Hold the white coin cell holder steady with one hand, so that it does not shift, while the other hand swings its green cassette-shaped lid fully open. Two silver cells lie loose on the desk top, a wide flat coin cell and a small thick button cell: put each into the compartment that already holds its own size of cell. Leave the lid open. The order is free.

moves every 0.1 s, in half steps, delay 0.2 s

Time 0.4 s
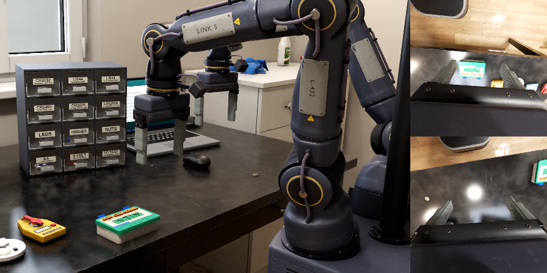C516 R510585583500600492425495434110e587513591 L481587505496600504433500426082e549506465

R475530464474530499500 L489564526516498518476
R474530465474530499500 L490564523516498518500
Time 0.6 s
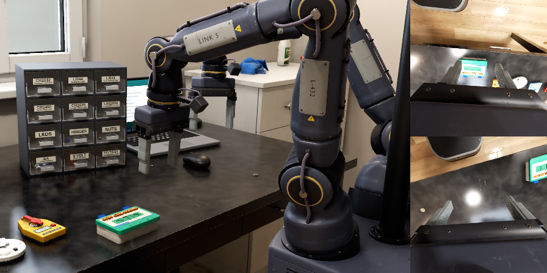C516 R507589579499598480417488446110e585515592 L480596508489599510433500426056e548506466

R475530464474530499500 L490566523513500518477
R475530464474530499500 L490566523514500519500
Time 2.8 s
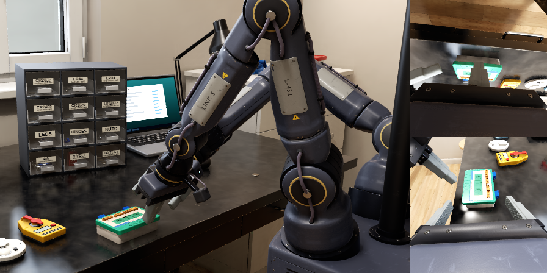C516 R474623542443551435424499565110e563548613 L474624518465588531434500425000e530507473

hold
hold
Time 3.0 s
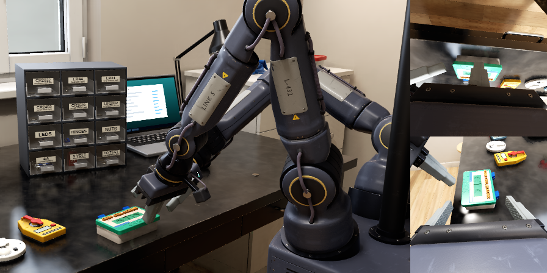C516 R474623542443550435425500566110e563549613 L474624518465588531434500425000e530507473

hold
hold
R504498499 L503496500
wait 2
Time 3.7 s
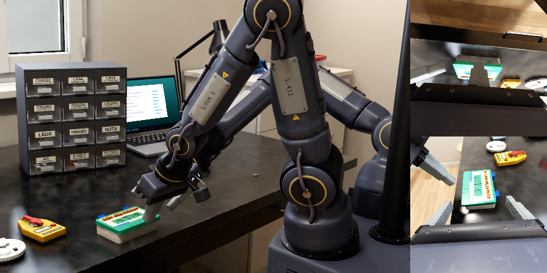C516 R474623542443550435425500566110e563549613 L474624518465588531434500425000e531507473

R503504500500500500493 L503504500
R498530497 L500530503
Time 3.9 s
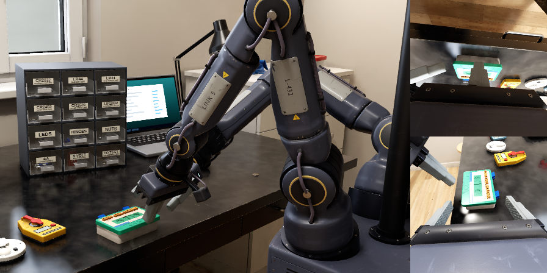C516 R474622542443550435425500566110e563549613 L474624518465588531434500425000e531507473

R494550495500500500489 L493550508
R491550492 L488546511
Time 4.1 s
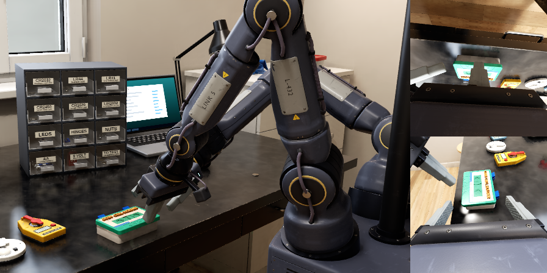C516 R474624542443550435425500566109e562551614 L474625518465588531434500425000e527508475

R493534488 L488526511
R496518491 L493512508
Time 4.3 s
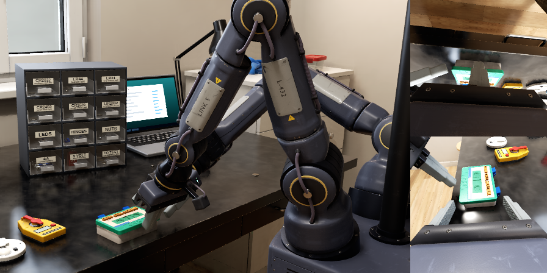C516 R473630541443550435425500566099e560557614 L473631519465588531434500425000e520510478

R499506496 L498504504
hold
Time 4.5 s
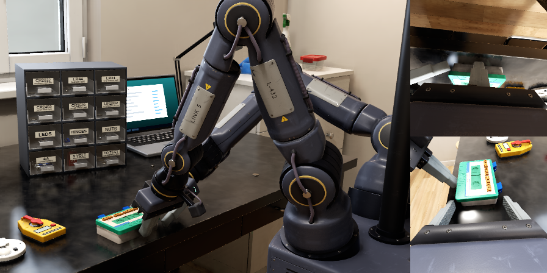C516 R471633540443550435425500566099e559559614 L472634521465588531434500425000e518511479

L501500502
R501498502500500500479
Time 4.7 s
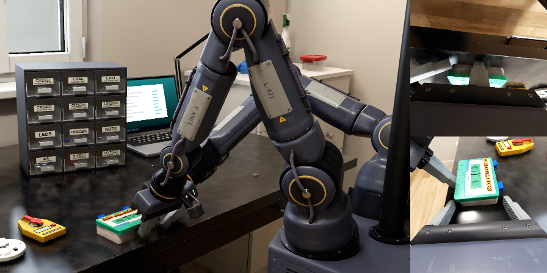C516 R471634540443550435425500566099e559560614 L472634521465588531434500425000e517512479

hold
hold
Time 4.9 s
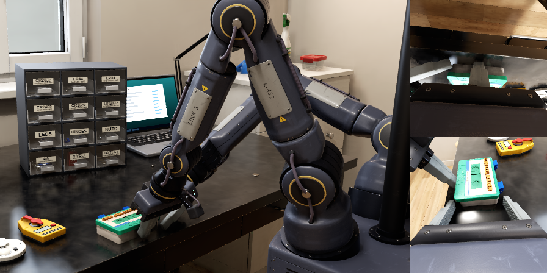C516 R471634540443550435425500566099e559560614 L471634521465588531434500425000e517512480

hold
hold
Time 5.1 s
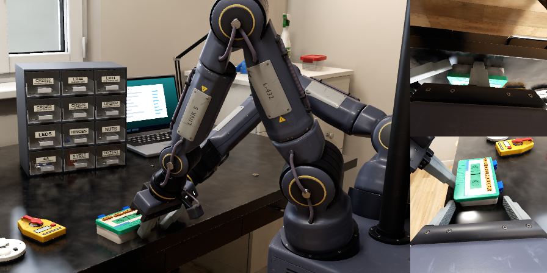C516 R471634540443550435425500566089e559559614 L471634521465588531434500425000e517512480

R503498500500500500495
hold
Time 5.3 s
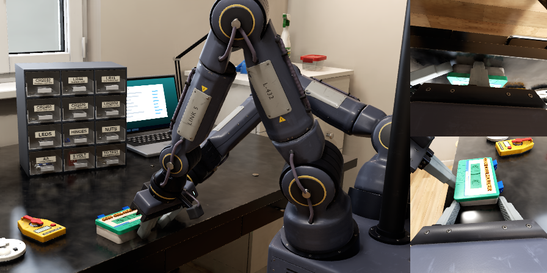C516 R471634540443550435425500566081e559559614 L471634521465588531434500425000e517512480

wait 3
L502484499
L500472500
L500466503
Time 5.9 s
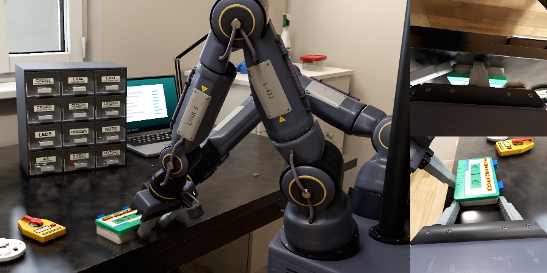C516 R471634540443550435425500566081e559559614 L471634521465588531434500425000e518511479

L498468504
L496468505
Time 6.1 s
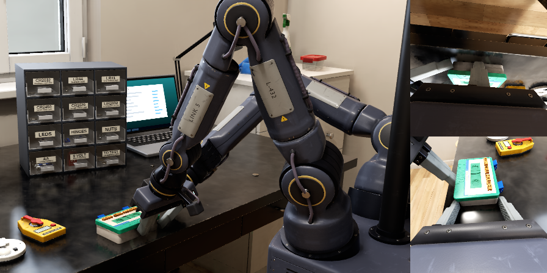C516 R471634540443550435425500566081e559559614 L471631521465588531434500425000e522510478

L495468506
L490464510
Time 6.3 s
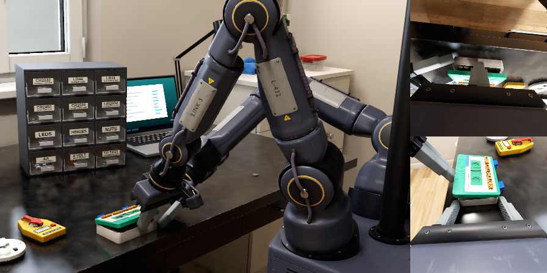C516 R471634540443550435425500566081e559559614 L471627521465588531434500425000e525509477

L484456515
L475452524
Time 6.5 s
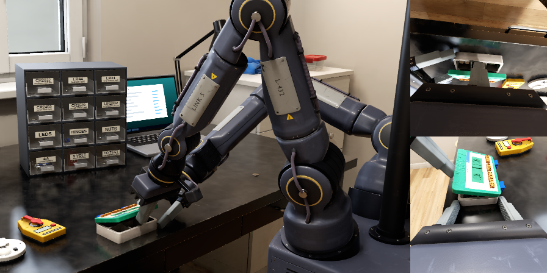C516 R471634540443550435425500566081e559559614 L470624522465588531434500425000e527508476

L468452531
L460458537
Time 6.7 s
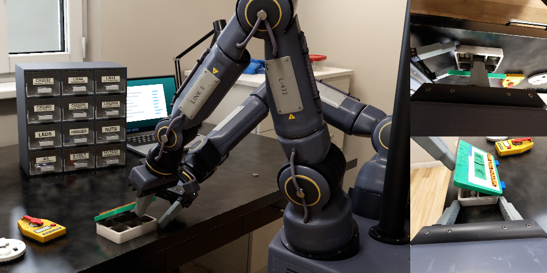C516 R471634540443550435425500566081e559559614 L468619524465588531434500425000e529507476

L457468540
L456478541
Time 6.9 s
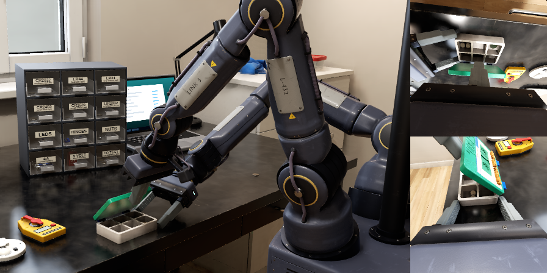C516 R471634540443550435425500566081e559559614 L464614527465588531434500425000e529507477

L457488540
L464496535
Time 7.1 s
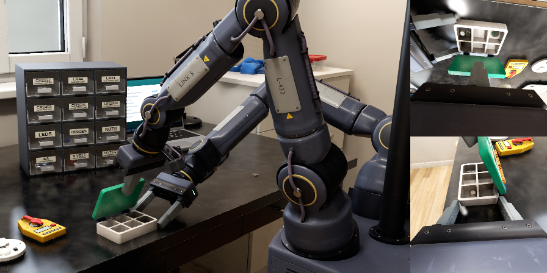C516 R471634540443550435425500566081e559559614 L459611532465588531434500425000e526508479

L473500528500500500510
L496490505495500494500
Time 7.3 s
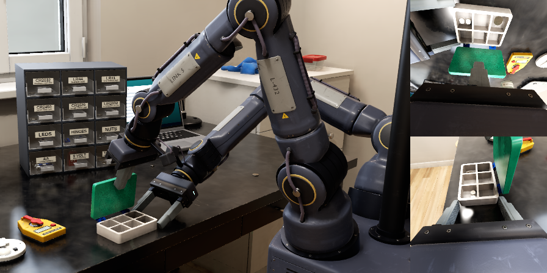C516 R471634540443550435425500566081e559559614 L454611536465588531434500425000e522509482

R502498499500500500512 L521478484489500488522
L537468470485500484500
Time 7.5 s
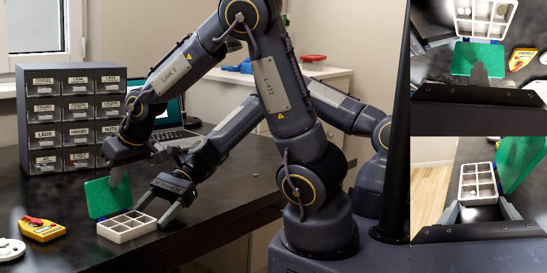C516 R471634540443550435425500566081e559559614 L452611538467590530434500425006e521509484

L542466466484500482509
L537468470484500482500
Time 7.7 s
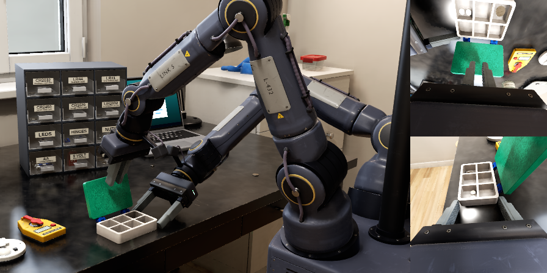C516 R471634540443550435425500566081e558559614 L455608536471592526434500425022e524508482

L531476474486500485500
L518488487
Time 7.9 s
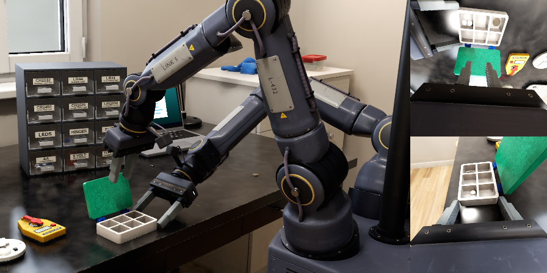C516 R471634540443550435425500566093e558559614 L460604531478596519434500425030e527507480

hold
R503498500
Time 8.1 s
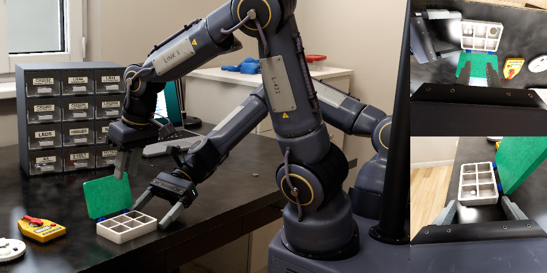C516 R471634540443550435425500566093e558559613 L461603530481597517434500425030e527507479

L503498500
hold
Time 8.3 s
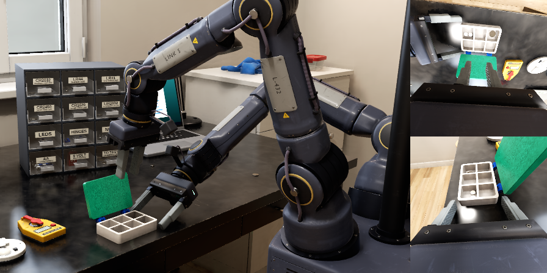C516 R471634540443550435425500566093e558559613 L462603530482597516434500425030e527507479

hold
R519482518503500500496
R534464535507496500476
R535454536518490497500
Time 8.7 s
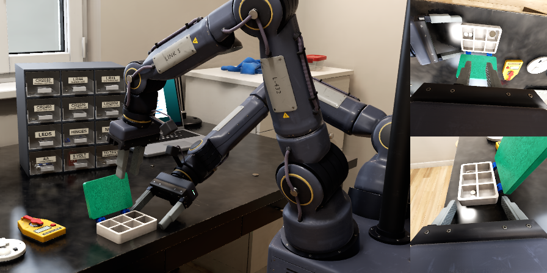C516 R472634540443551435425500566093e560558614 L462603530482597516434500425030e528507479

R530452530526482495471 L502494503500502500506
R528452531532480493500 L502476523504506505500
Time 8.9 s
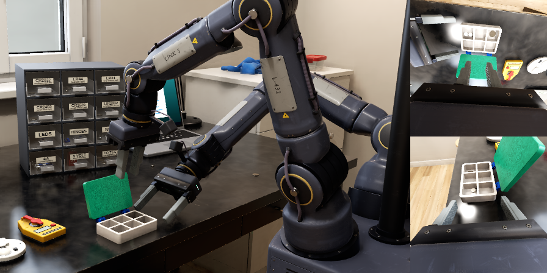C516 R476629545444553436424498565075e563548613 L462602530482597516434500425030e528507479

R533458540534480492490 L503460550508510507500
R540470550532480493500 L503474578508510507500
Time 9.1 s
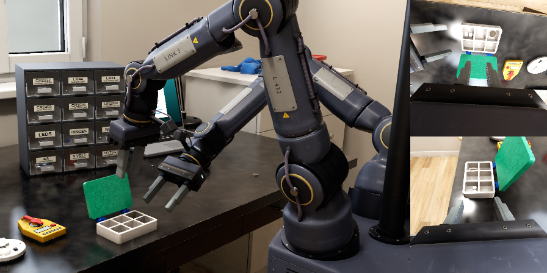C516 R478624548450561439419492559054e566537605 L461602530482597517433500426030e528507479

R547480560532480493500 L504500595506510505500
R554494572534480492500 L504518605506508505500
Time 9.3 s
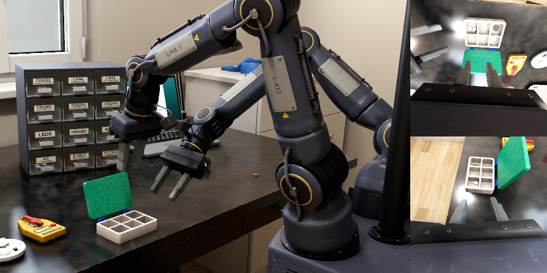C516 R482620552456569443415488552045e569530599 L462597537480596521430501428035e527507481

R562502579534480492500 L504522602506506505500
R568508587532480493500 L505524604505506504500
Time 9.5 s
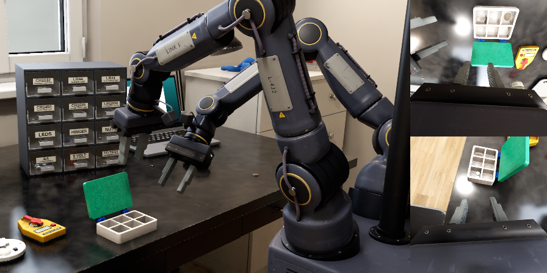C516 R487618559461577449411484544045e573525596 L462599548479595523428501431036e523508486

R568510591532480493500 L505524604504506505500
R570510593534480492500 L505524606505504506500
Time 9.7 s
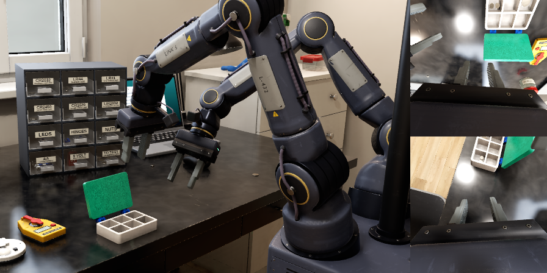C516 R495619570468585458408481533045e576522596 L462602561478594526426501433036e519509493

R567510590534480492500 L504524602506504505500
R567508590534480492500 L505524604505506504500
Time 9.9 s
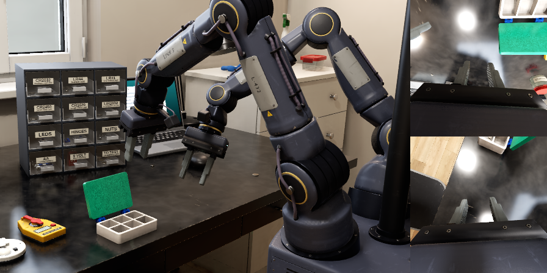C516 R500620577472589464406481527045e580519596 L462604570477594527425501434036e516511501

R567508590534480492500 L504524602505506504500
R567508592534480492500e527486502 L504524602505506504500
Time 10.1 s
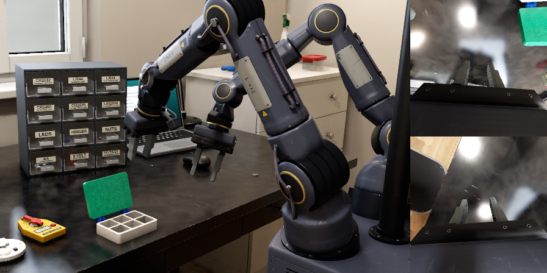C516 R509622589477594475403481515045e583517595 L463608583476593529424501435036e514514509

R567508592534480492500 L504524602506506505500
R567508592534480492500 L502524603505506506500
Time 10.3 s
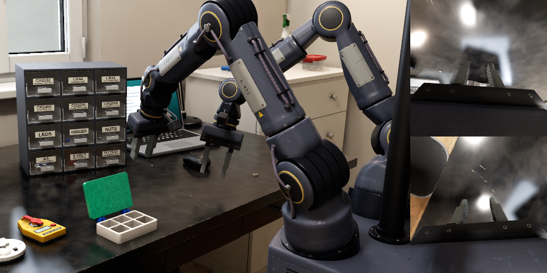C516 R514622597480597483402482508045e586515595 L463610592476592531423501437036e512518517

R566506591534480492500 L502524603504504505500
R566506591534480492500 L504526605505504504500
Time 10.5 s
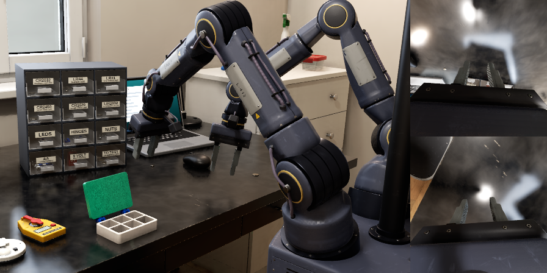C516 R521623606484598493401484499045e589514595 L463612603475591533421501438036e511522525

R562506589532480493500 L504524599505506504500
R562506589532480493500 L504522599506506505500
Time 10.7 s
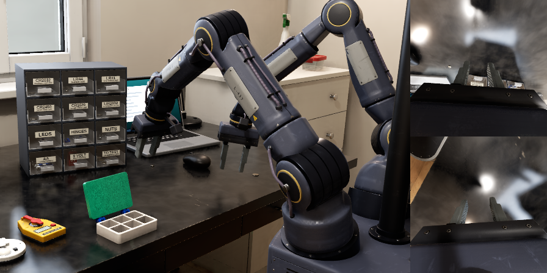C516 R528624616487599505401487490045e591512594 L463615614474590534420500440036e510528534

R563504588532480493500 L504524602506506505500
R554502575529484496500 L503524600505506504500
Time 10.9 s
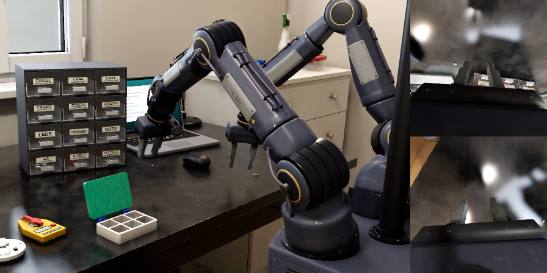C516 R535625626488598515402491481045e593512594 L464618625474589536419500442036e510534541

R542500559524488495500 L502524599505506504500
R523500530513494498500 L501518582505504504500
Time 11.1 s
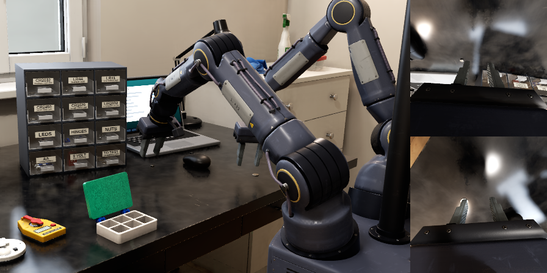C516 R541625635489596525404496473045e594511593 L464621636474588539418500443036e511543549

L502514563
L501506532504502502500
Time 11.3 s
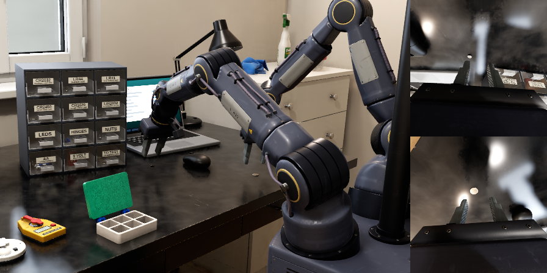C516 R545625641490594532405500470045e594511593 L464624646474588540417500445036e511552555

R500498497
L500496497501500502500
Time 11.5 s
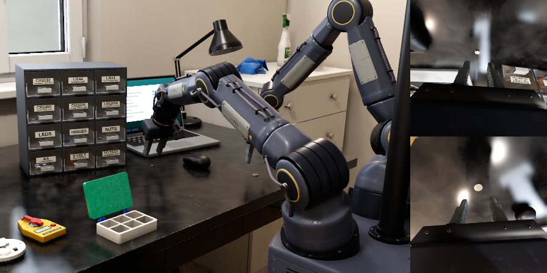C516 R545626641489594532405499469045e594511593 L465625653473587541416500446036e512557558

L500496497
hold
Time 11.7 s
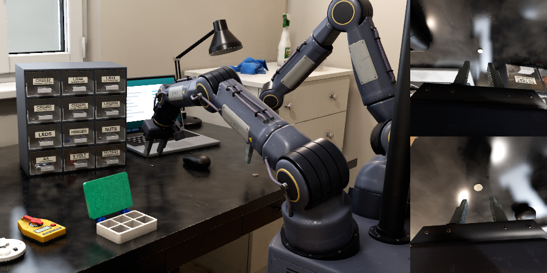C516 R545625641489594533405500469045e594511593 L465625653473587542416500446036e512557558

hold
hold
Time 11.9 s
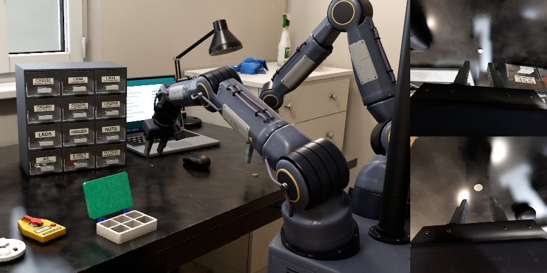C516 R545625641489594533405500469045e594511593 L465625653473587542416500446036e512557558

L499498496
R499498498 L498498497
L498498497
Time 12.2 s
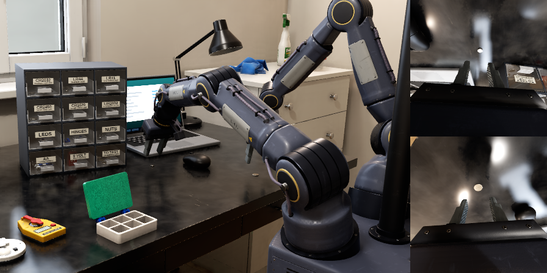C516 R545625641489594533405500469045e594511593 L465625653473587542416500446036e512556558

R500500497
hold
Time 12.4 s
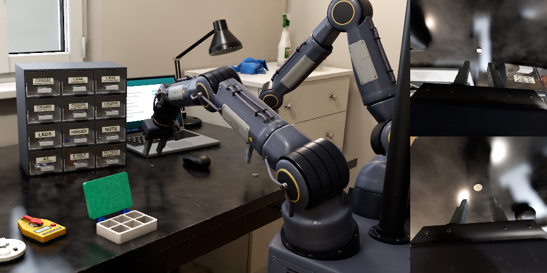C516 R545625641489594533405500469045e594511593 L464625652473587542416500446036e512557558

hold
R500522497500500500494 L500522500500500500495
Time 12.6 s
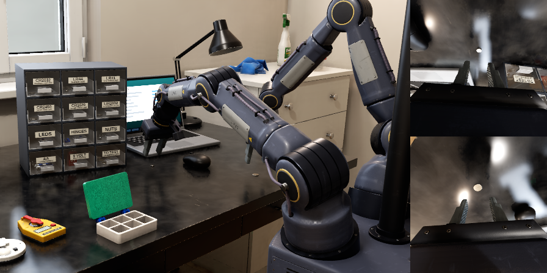C516 R545626641489594533405500469045e594511593 L464625652473587542416500446036e512557558

R500544497 L500544503
R500544497 L501546502
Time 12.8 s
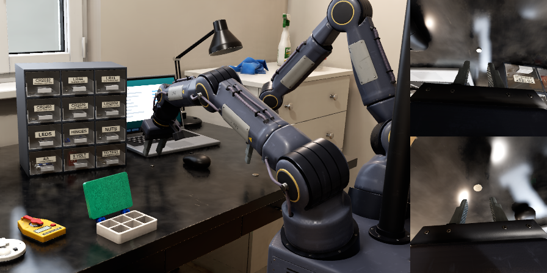C516 R545627641489594533405499469045e592511593 L464626653473587542416500446036e512558559

R502528499 L502526499
R502514499 L503514498
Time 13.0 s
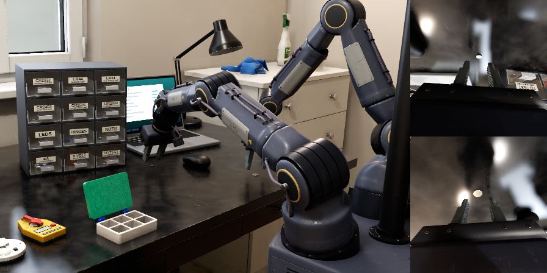C516 R545633641489594532405500469039e588514593 L464632653473587542416500446036e512561560

R502508499 L502508499
L500504497
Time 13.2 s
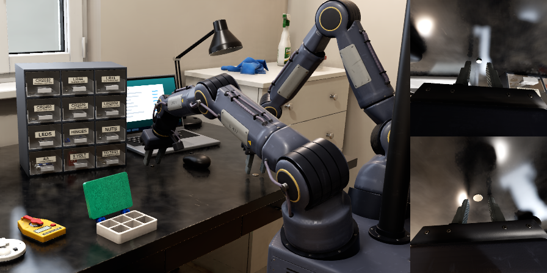C516 R545635641489594532405500469039e586515594 L464634653473587542416500446031e512561560

L500500497
hold
